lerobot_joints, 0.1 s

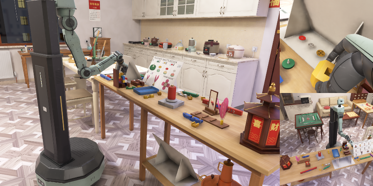R joints 19 10 108 28 -83 -10, 617 -47 90, 5 31 -95, 100 3 6, 32, tips 20 21 149, 20 93 150, 8 52 79, -13 50 69. Torso joints 630. Base. Camera -921 -1446 556, 76 57 -31, 60 -80 2
{"j1.pos": 19.1, "j2.pos": 9.9, "j3.pos": 107.6, "j4.pos": 27.6, "j5.pos": -82.8, "j6.pos": -10.0, "grip.pos": 28, "thumb_x.pos": 20.0, "thumb_y.pos": 21.3, "thumb_z.pos": 148.5, "index_x.pos": 20.3, "index_y.pos": 92.9, "index_z.pos": 150.1, "middle_x.pos": 8.0, "middle_y.pos": 51.8, "middle_z.pos": 78.7, "ring_x.pos": -13.1, "ring_y.pos": 49.7, "ring_z.pos": 69.5, "t1.pos": 630.3, "forward.pos": 0.0, "left.pos": 0.0, "turn_left.pos": 0.0}

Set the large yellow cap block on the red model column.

{"j1.pos": 19.1, "j2.pos": 10.2, "j3.pos": 108.9, "j4.pos": 27.6, "j5.pos": -84.4, "j6.pos": -9.3, "grip.pos": 15, "thumb_x.pos": 21.8, "thumb_y.pos": 44.0, "thumb_z.pos": 143.7, "index_x.pos": 22.8, "index_y.pos": 69.7, "index_z.pos": 146.0, "middle_x.pos": 8.0, "middle_y.pos": 51.9, "middle_z.pos": 79.3, "ring_x.pos": -13.1, "ring_y.pos": 49.7, "ring_z.pos": 69.9, "t1.pos": 630.3, "forward.pos": 0.0, "left.pos": 0.0, "turn_left.pos": 0.0}
